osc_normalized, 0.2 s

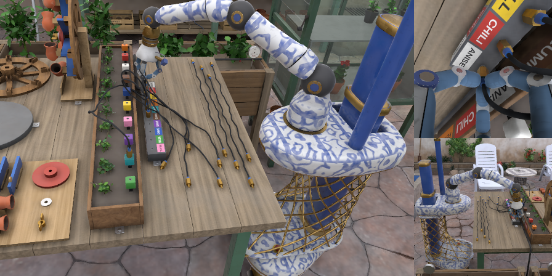R 608 -345 64, 13 0 -99, 99 11 13, 7, tips 0 -12 133, 10 6 131, -10 6 132. Base. Camera 703 930 805, -22 -74 -63, -97 22 9

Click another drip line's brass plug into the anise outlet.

[0.000, 0.000, 0.000, 0.000, 0.000, 0.000, 1.00, 0.000, 0.000, 0.000, 0.000, 0.000, 0.000, 0.000, 0.000, 0.000, 0.000, 0.000, 0.000]
